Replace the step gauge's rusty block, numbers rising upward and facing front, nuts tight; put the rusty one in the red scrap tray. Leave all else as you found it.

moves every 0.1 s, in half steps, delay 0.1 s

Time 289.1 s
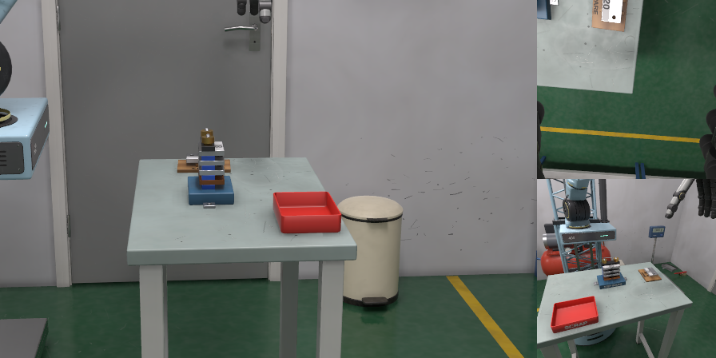C517 R499554756500600500487500599152t500408676i530590678m500590678r470590678e421459675

hold
Ri500503499r500503499
Ri500513494r500513494
Ri500520490r500520490
Ri500528482r500528482
Ri500522485r500522485
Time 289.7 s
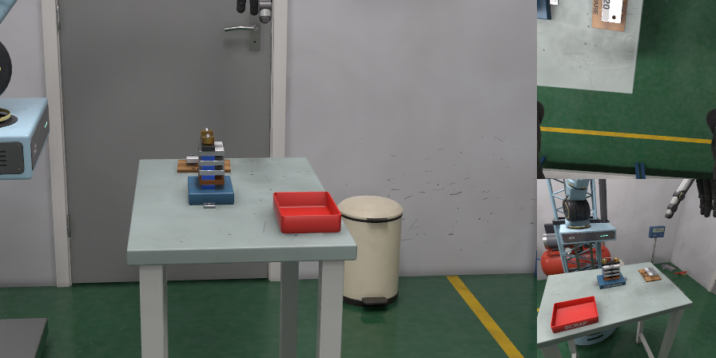C517 R499554756500600500487500599152t500408676i530605672m500590678r470605672e421459675

Ri500515489r500515489
Ri500508494r500508494
hold
hold
R497504487500516500500t500504500m500497500
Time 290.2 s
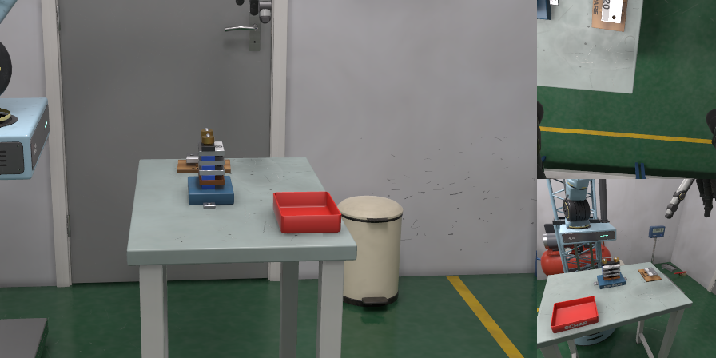C517 R499554756500600500487500599152t500407676i530624657m500590678r470624657e421459675

R490514469500542500500t500507500m500493500
R486520454500564500500t500510500m500490500
R483522445500574500500t500511500m500489500
R484524443500578500500t500510499m500489499
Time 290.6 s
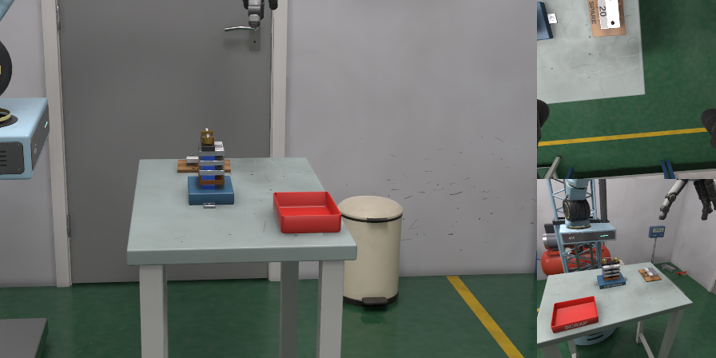C517 R497556751500600500514500599146t500414676i530624658m500583679r470624658e417457673

R484524441500580500500t500508499m500489499
R484524443500580500500t500507499m500490499
R482524443500580500500t500506500m500490500
R484524443500580500500t500507500m500489500
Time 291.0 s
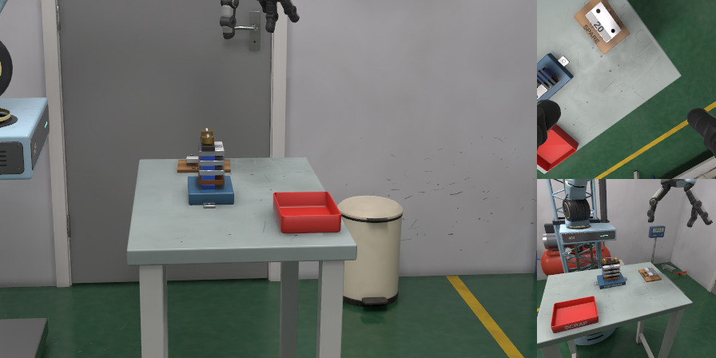C517 R494562739500600500566500575122t500425676i530624658m500569678r470624658e410453670

R484524441500580500500t500507500m500488500
R484524441500580500500t500508500m500488500
R482526443500578500500t500509500m500488500
R482524443500578500500t500509500m500488500
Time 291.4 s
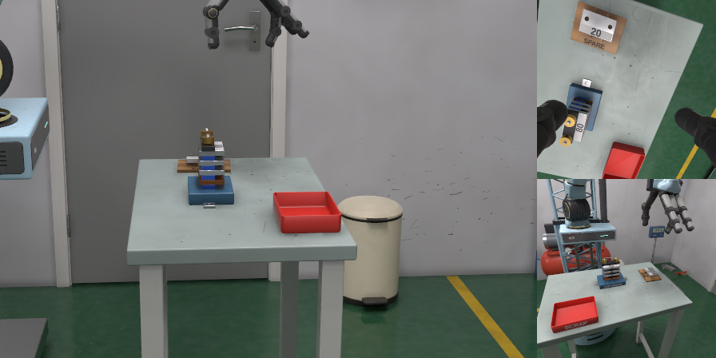C517 R490567727500600500597500525101t500432676i530624658m500556678r470624658e403450666

R484524443500580500500t500509500m500488500
R484524443500580500500t500509500m500488500
R482526443500580502500t500509500m500488500
R484526443500580502500t500510500m500488500
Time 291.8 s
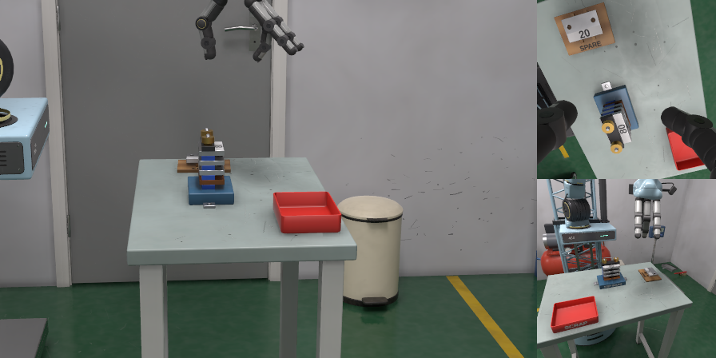C517 R487572715500600501594500467078t500441676i530624658m500543678r470624658e398448663

R484524443500578500500t500509500m500489500
R484524443498578500500t500510500m500496500
R482524443498580500500t500511500m500496500
R484524443500580500500t500512500
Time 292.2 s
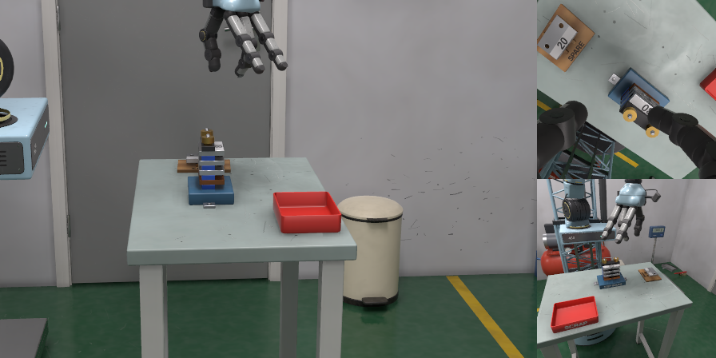C517 R483577703500600500561500420056t500451676i530624658m500530678r470624658e394447660

R484524441500580500500t500512500
R484526443500580500500t500512500
R483526445500578500500t500511497i500499501m500483495r500499501
R484522449500570500500t500501500i500501499m500500501r500501499
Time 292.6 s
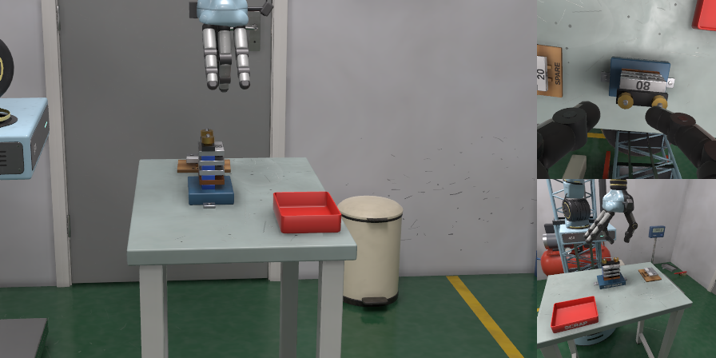C517 R480583691500600500506500400042t500464676i530624658m500529678r470624658e391446657

R487518456500558502500t500501500m500502501
R494512472498538502500t500500501
R496506489498518500500
R498500498i500502498m500502500r500502498
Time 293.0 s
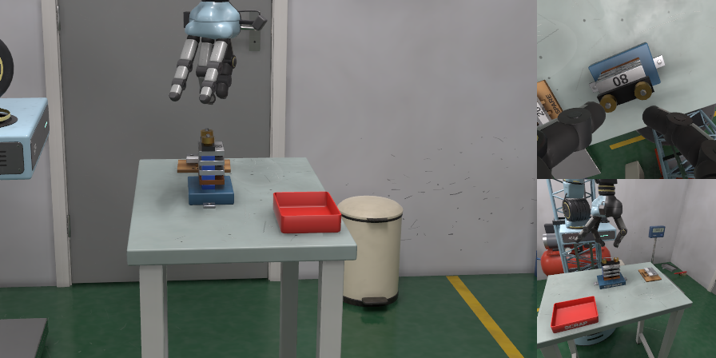C517 R477587682500600500464500407036t500468676i530623658m500527678r470623658e390446656

Rt500501500
hold
R496508507
R492522519
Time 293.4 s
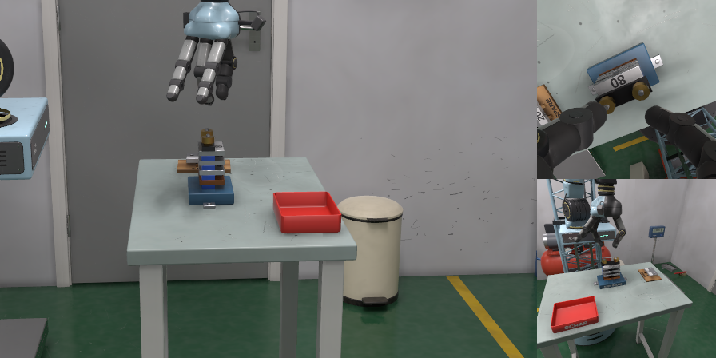C517 R477587681500600500462500408036t500469676i530623659m500529678r470623659e390446655

R485540530
R481552539
R482556537
R485556530
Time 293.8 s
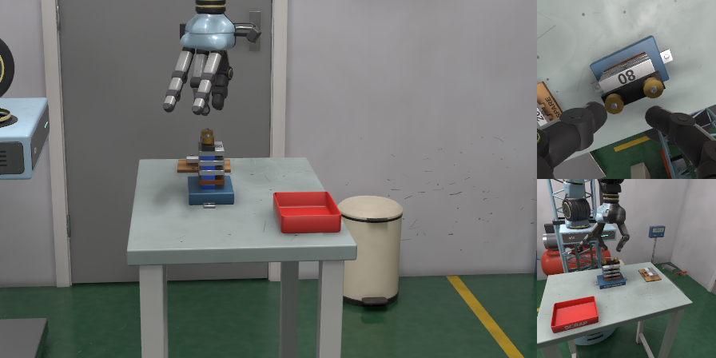C517 R474594687500600500462500408036t500469676i530623659m500529678r470623659e394447659

R491550514
R497538505
R500522500
R500510500
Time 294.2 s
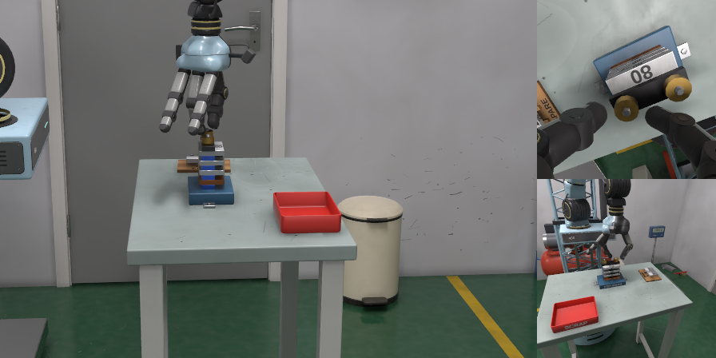C517 R472605691500600500462500408036t500469676i530623659m500529678r470623659e400449664

hold
hold
Ri500502498r500502498
R498500500t500504500m500496500
Rt500507500m500493500
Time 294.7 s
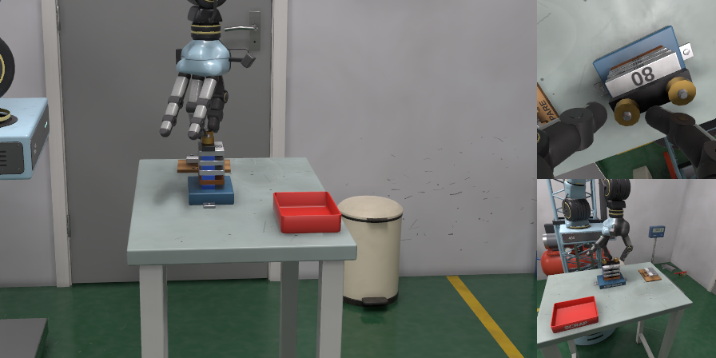C517 R472606691500600500462500408036t500469676i530623659m500529678r470623659e401449665

R498500498500498500500t500510500m500490500
R500500498500496500500t500501500m500498500
Rt500506498i500501499m500491497r500501499
R500500500500496500500t500501500i500503497m500498500r500503497
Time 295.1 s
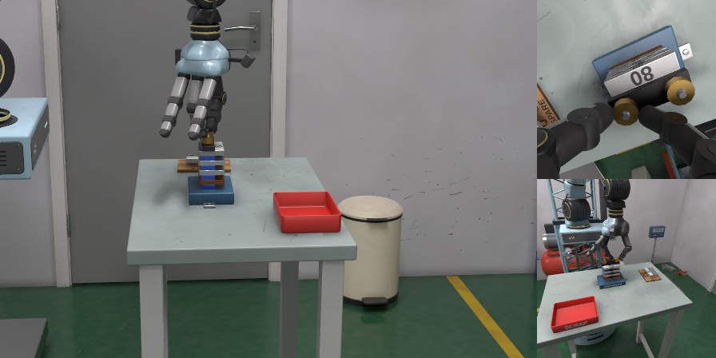C517 R472606691500600500463500407022t500476676i530622659m500521678r470622659e401449664

R500500500500492500500t500507498i500501499m500490497r500501499
R500500500500486500500t500511497i500498502m500483494r500498502
R500500500500470500500t500514495i500494505m500478491r500494505
R500500500500452500500i500492506r500492506
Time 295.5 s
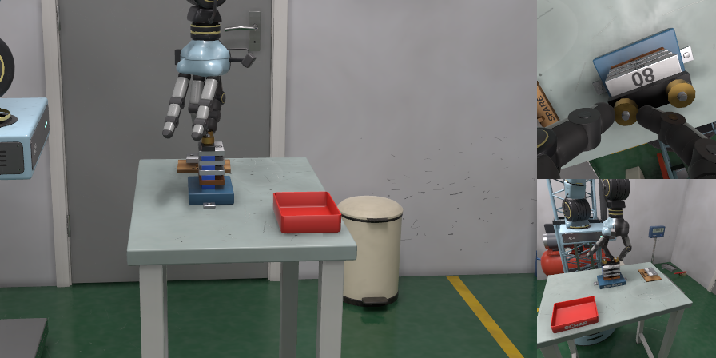C517 R472606691500600500469500405019t500477675i530620661m500519678r470620661e401449664

R500500500500434500500t500513495i500492506r500492506
R500500500500420500500i500494505r500494505
R498500500500412500500
R498500500500410500500i500499500r500499500
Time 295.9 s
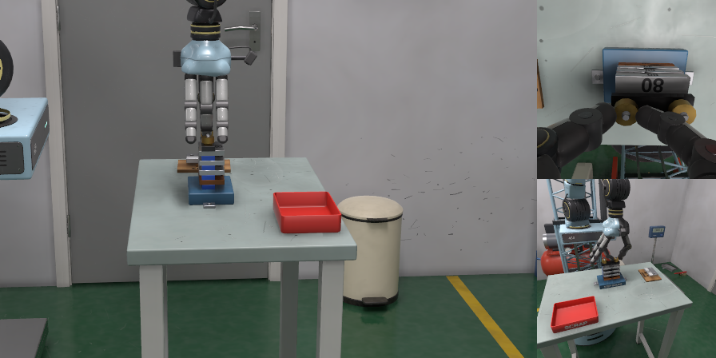C517 R472606691500600500514500401018t500478675i530609670m500519677r470609670e402449663

R498500500500410500500i500498501r500498501
R498500502500412500500i500495503r500495503
R498500500500412500500i500494504r500494504
R498500500498412500500
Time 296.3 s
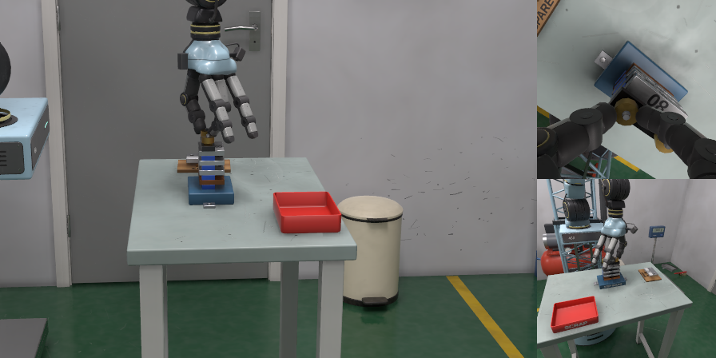C517 R472606691500600500571500430018t500478675i530607671m500519677r470607671e402449660

R498500500498410500500
R498500500500410502500i500500499m500478491r500500499
R498500500500412502500
R496500499500412500500t500512496i500500499r500500499
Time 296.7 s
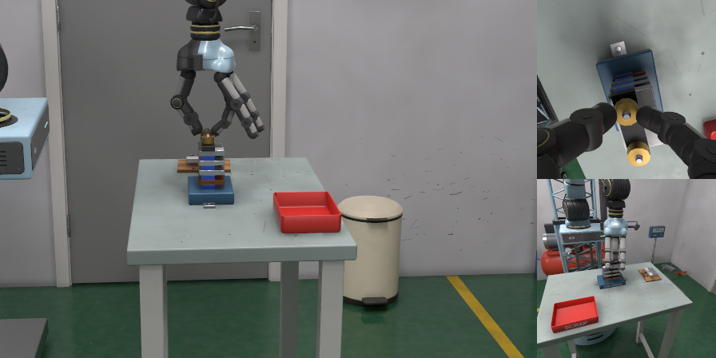C517 R472606691500600500599500488018t500479675i530602674m500520678r470602674e403449658

R496500499500412500500i500496502r500496502
R496500499500412500500i500493503r500493503
R498500498500410502500
R498500498500410502500
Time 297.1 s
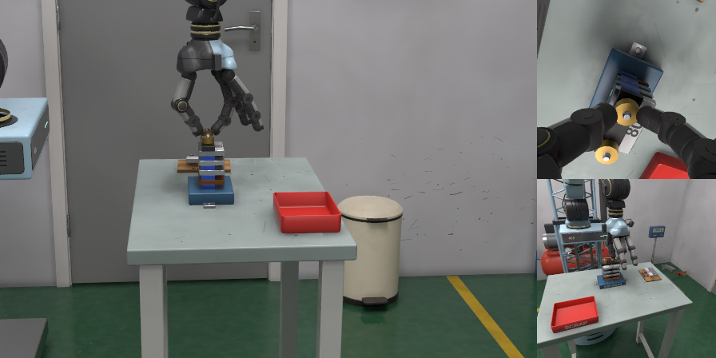C517 R472606691501600500587499550018t500479675i530599674m500520678r470599674e404449655

R498500498500412500500
R497500497500412500500
R497500497498412500500
R498502498498412500500
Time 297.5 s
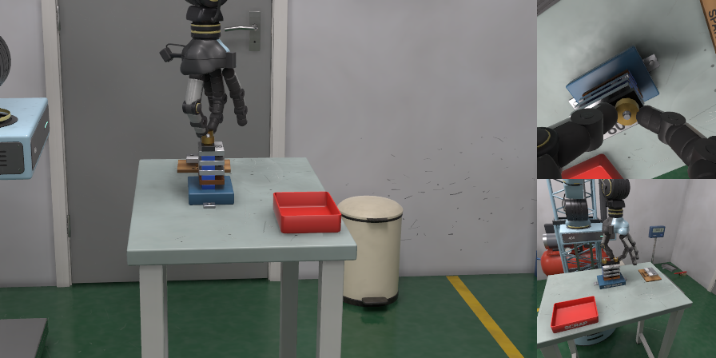C517 R472606691500600500538499592017t500479675i530595676m500520678r470595676e406449653

R498502498500410500500
R498502498500410502500
R498502498500410502500
R498502498500408500500
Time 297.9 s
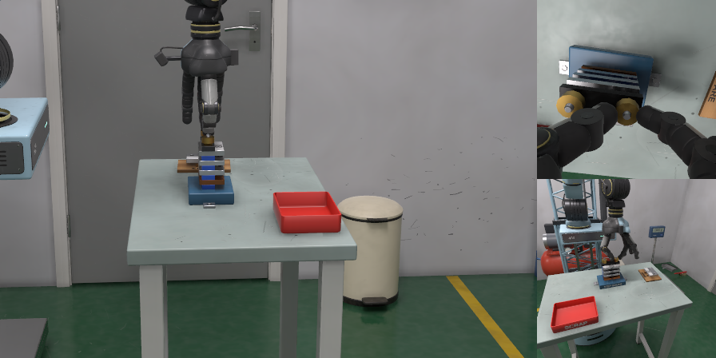C517 R472606691500600500474500597017t500479675i530595676m500520678r470595676e407450650

R498502498500408500500
R498502498498408500500
R498502498498420500500
R499502496500452500500
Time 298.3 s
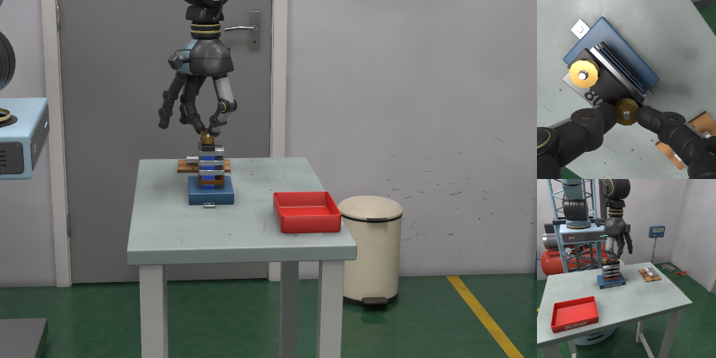C517 R472606691500600500419500559017t500479675i530595676m500520678r470595676e409450646

hold
R500502498
hold
Rt500507497m500485494
R498502498500504502500t500502500m500496499
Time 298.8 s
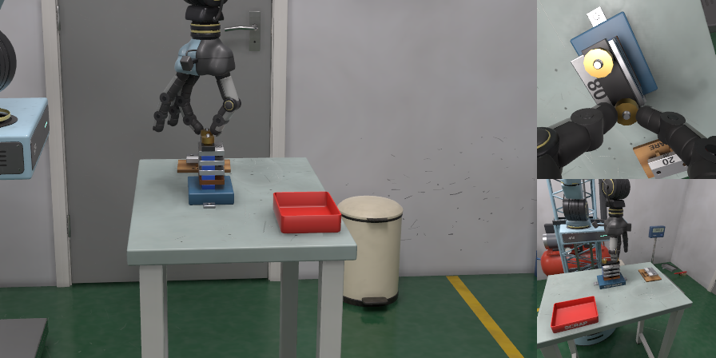C517 R472605691500600500409500541017t500479675i530595676m500519678r470595676e409450645

R498502500500510502500t500499500m500501500
R498502500500524500500
R498502500500542500500t500499500m500501500
R498500500500568500500
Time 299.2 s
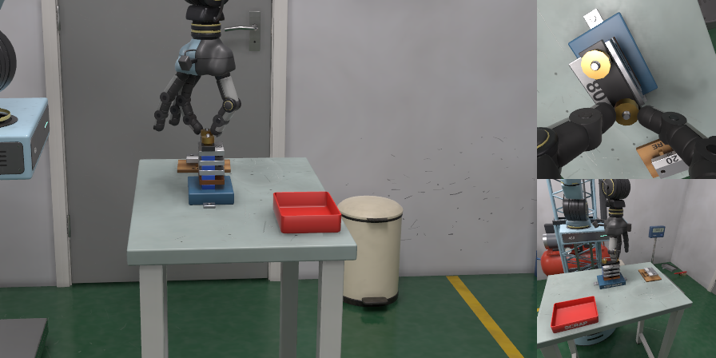C517 R472606691500600500412500548021t500477675i530595676m500521678r470595676e409450646

R500498500500586500500t500497500m500504500
R498498500500592500500t500494500i500512494m500507500r500512494
R500500500500590500500t500493500i500520489r500520489
R500500498500590500500t500496500i500520488m500503500r500520488
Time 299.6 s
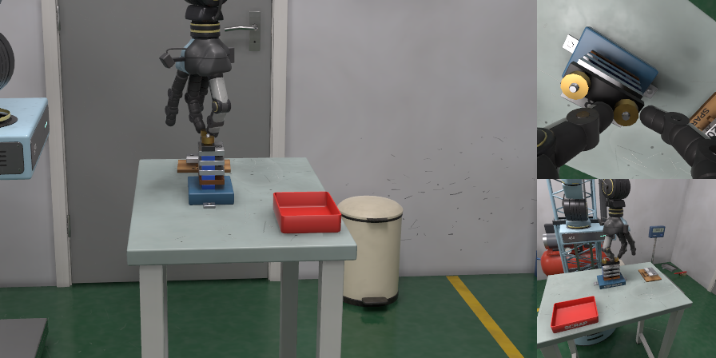C517 R472605691500600500451500587027t500474676i530597675m500524678r470597675e407450649

R500500500500590500500i500517488r500517488
R500498500500590500500i500512491r500511491
R500500500500590500500r500508493
R500500500500588500500i500504496r500505496
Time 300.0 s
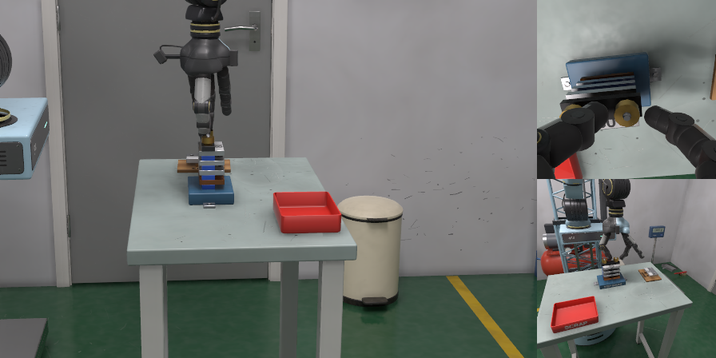C517 R472605691500600500515500599034t500470676i530620661m500528678r470619661e406449652

R500500500500588500500
R500500500500590500500i500501499
R500500500500590498500
R500498500500588498500
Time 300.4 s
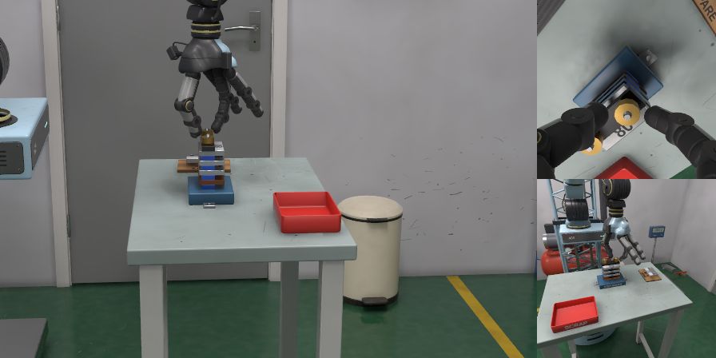C517 R472605691500600500573501569034t500470676i530624657m500528678r470625657e405449655

R498498500500588500500
R500500500500590500500
R500500500500590500500
R500500500500588500500
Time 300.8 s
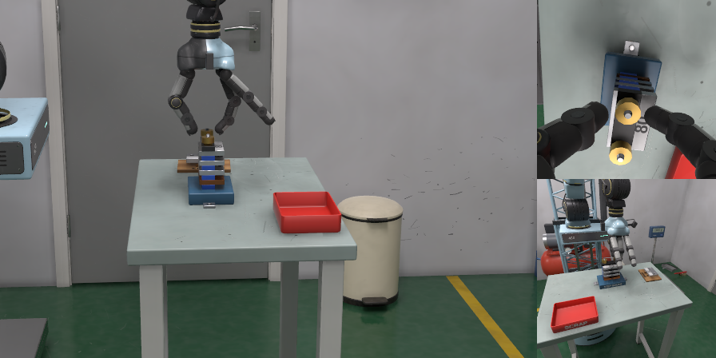C517 R472605691500600500600500510034t500470676i530625657m500528678r470625657e403449657

R500500500500588500500
R500500500500590500500
R500500500500590498500
R500500500500588498500
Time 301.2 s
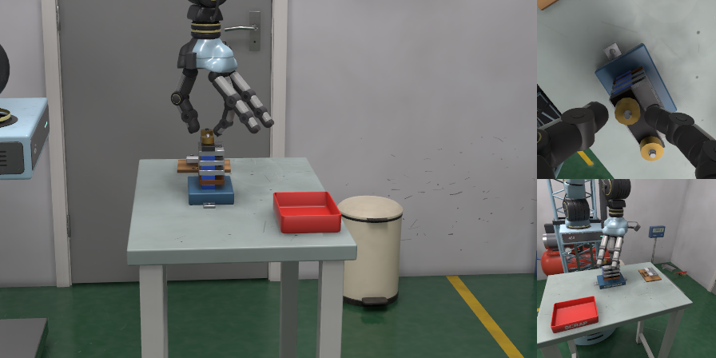C517 R472605691499600500585500447034t500470676i530625657m500528678r470625657e402449660

R500500500500588500500
R500500500500590500500
R500500500500590500500
R500500500500588500500
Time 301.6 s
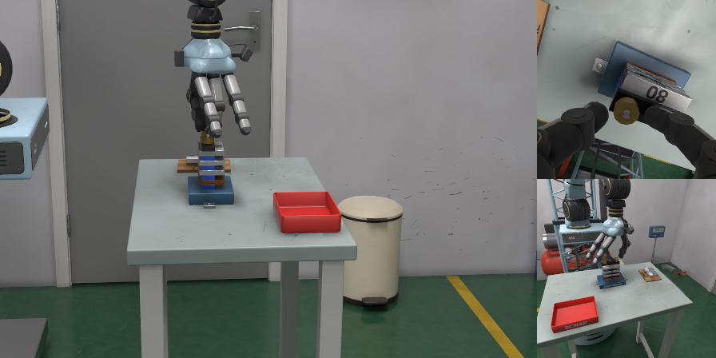C517 R472605691500600500535500406034t500470676i530625657m500528678r470625657e401449662

R500500500500588500500
R500500500500590500500
R500500500500590500500
R500502500500588500500
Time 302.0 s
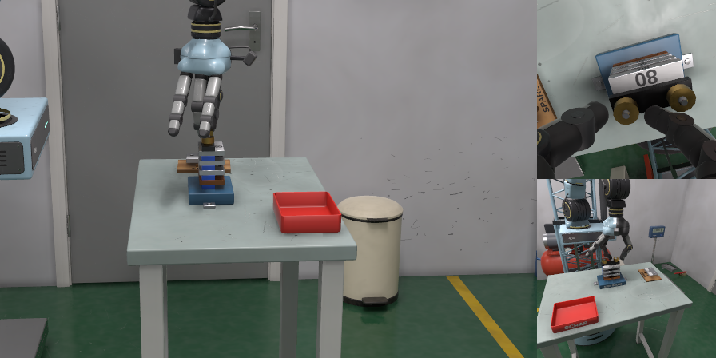C517 R472605691500600500470500405034t500470676i530625657m500528678r470625657e400449664

R500502500500588500500
R500502500500580500500
R500500500500550500500
hold
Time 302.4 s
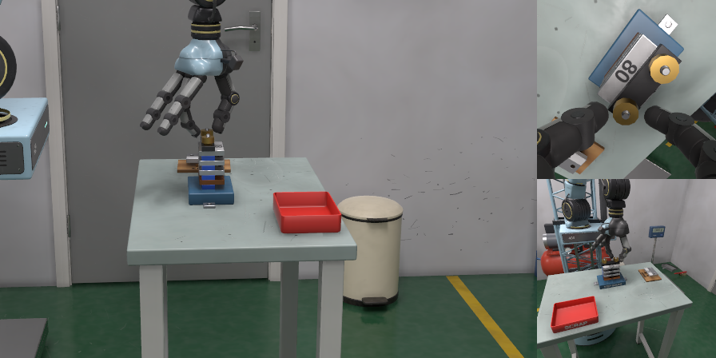C517 R472606691500600500419500441034t500470676i530625657m500528678r470625657e400449667

hold
hold
Rt500504500m500496500
R500500498500498500500t500507500m500492500
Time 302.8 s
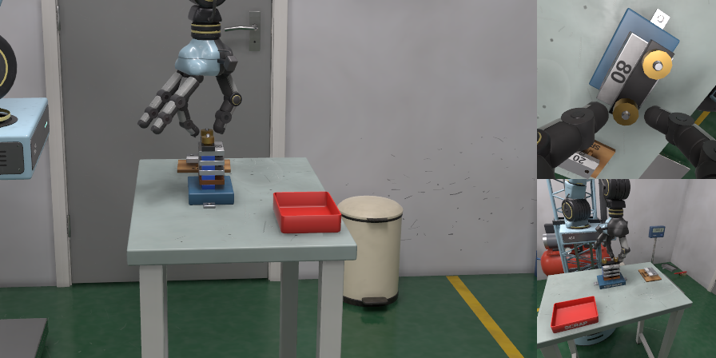C517 R472606691500600500415500447034t500470676i530625657m500528678r470625657e399449667

R500500498500496500500t500510500m500490500
R500500500500496500500t500502500i500499501m500496499r500499501
R500500500500494500500t500505498i500495504m500492497r500496503
R500500500500490500500t500508496i500493506m500487494r500493506
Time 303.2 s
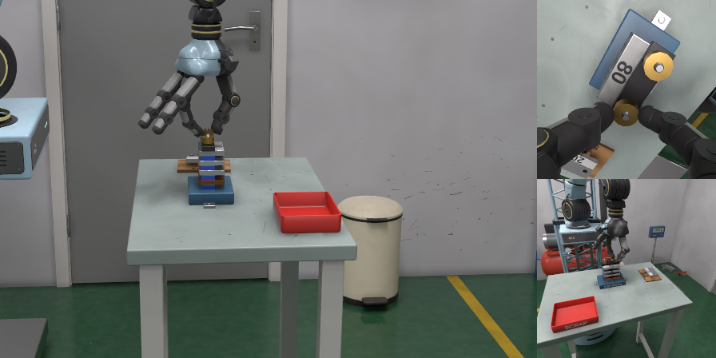C517 R472606691500600500416500445022t500476676i530624657m500521678r470624657e400449667

R500500500500480500500t500510496i500493506m500485494r500493506
R500500500500468500500t500510497i500492506m500485495r500492506
R500498500500444500500i500492506r500492506
R500498500500422500500i500492506r500492506
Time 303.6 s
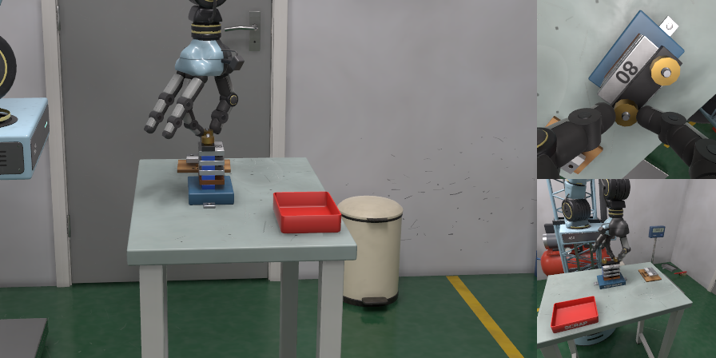C517 R472606691500600500428500431019t500477675i530615665m500520677r470615665e400449667

R498498500500412500500i500492505r500492505
R498498500500410500500i500492505r500492505
R498498500500410500500i500493504r500493504
R500500500500410500500t500510497i500493504r500493504
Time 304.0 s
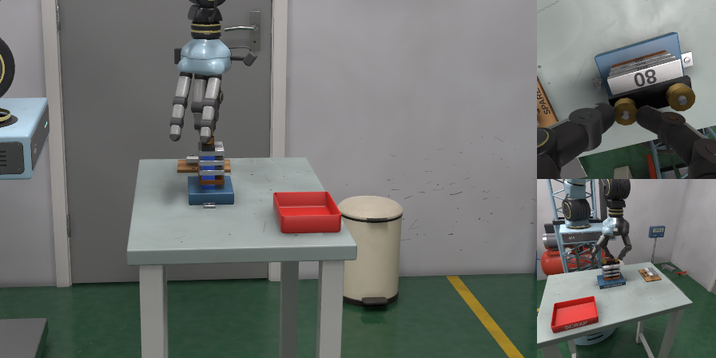C517 R472605691500600500484500401018t500477675i530606671m500519677r470606671e401449664

R500500500500410500500
R498500502500410500500i500495503m500485495r500495503
R498500500500410500500
R498502500500410500500
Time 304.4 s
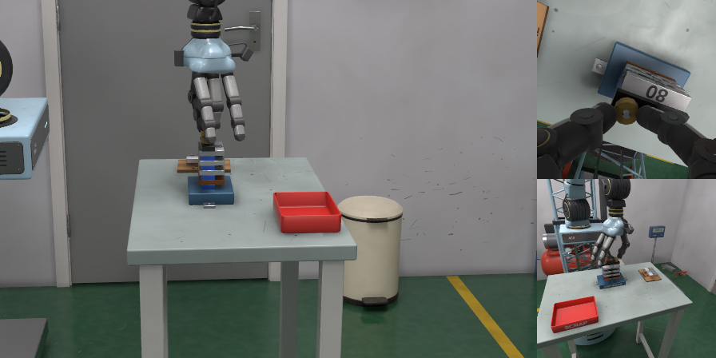C517 R472605691500600500548500412017t500479675i530600675m500519678r470600674e401449662

R498502500500408500500t500506498m500489496r500499500
R498502500500408500500t500502499i500503498m500494498r500503498
R498502500500410502500i500506496r500506496
R498504500500410502500i500509495r500509495
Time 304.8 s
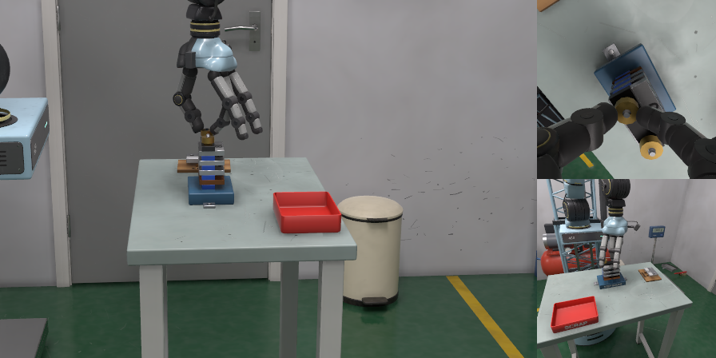C517 R472605691501600500592499461017t500479675i530600675m500520678r470600674e402449659

R498504500500410500500i500508495r500508495
R498502500500410500500i500506496r500506496
R498502500500410500500i500504497r500504497
R498502500500410502500r500503498
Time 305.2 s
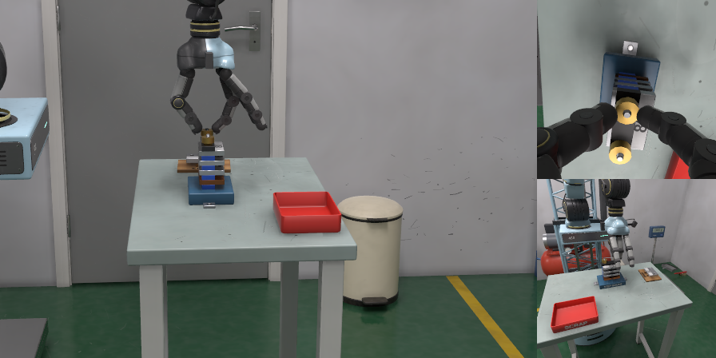C517 R472605691501600500597499526018t500479675i530608669m500520678r470608669e403449657

R498502500500410502500
R498504500500410500500
R498502500500410500500t500502500m500492498
R498502500498410500500
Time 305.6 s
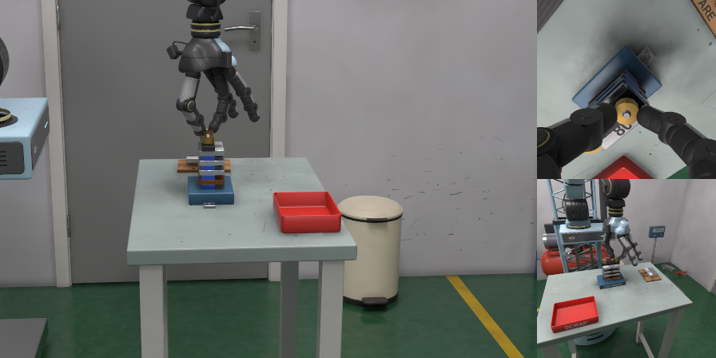C517 R472605691501600500560499580018t500479675i530610668m500520678r470611667e404449655

R498504500498410502500
R498502498500410502500m500493498e513502480
R498502498500410502500
R498504498500410500500
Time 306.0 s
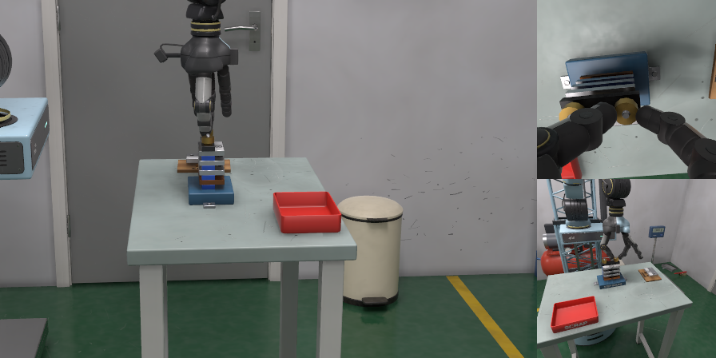C517 R472605691500600500498500600018t500479675i530610668m500519678r470611667e405449652

R498504500500410500500
R498504498500410500500
R498504498500410500500
R498504498500410500500
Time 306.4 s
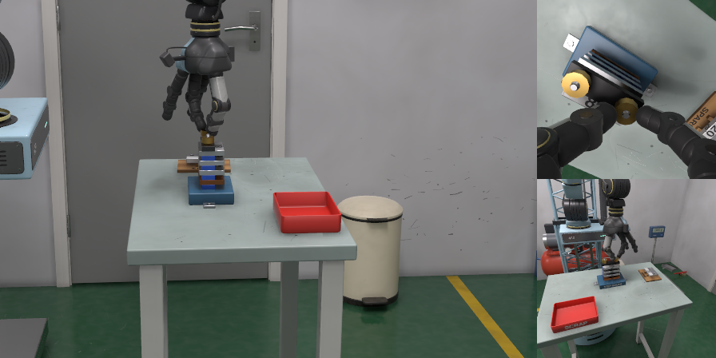C517 R472605691500600500437500578017t500479675i530610668m500519678r470611667e407450648

R500504498500408502500
R500504498498406502500
R500504500500406500500
R498504500500406500500
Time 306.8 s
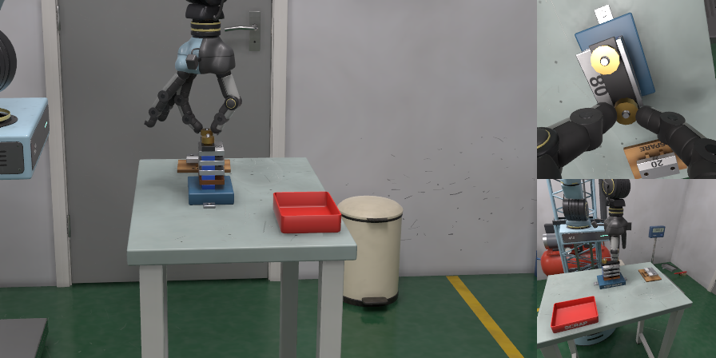C517 R472605691500600500402500521017t500478675i530610668m500519678r470611667e409450645

R500506498500416500500
R500506500500448500500
hold
hold
